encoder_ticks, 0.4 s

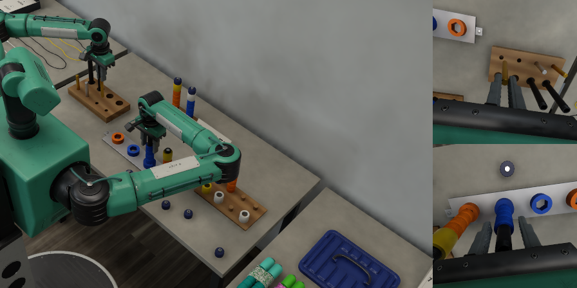R joints 91 26 -96 110 -91 85 -98, 498 -42 114, -1 0 -100, -4 100 0, 46. L joints 98 55 -92 107 96 -94 51, 558 291 206, -1 0 -100, 1 100 0, 12. Torso joints 598. Base. Camera -439 -969 1477, 59 40 -71, 65 -75 12
3079,2343,958,3301,1011,3012,932,46,3168,2678,1004,3268,3141,982,2630,12,598,0,0,2048

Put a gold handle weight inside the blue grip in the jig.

3145,2357,1016,3303,1096,3074,919,47,3202,2590,1018,3289,3184,970,2747,7,596,0,0,2048
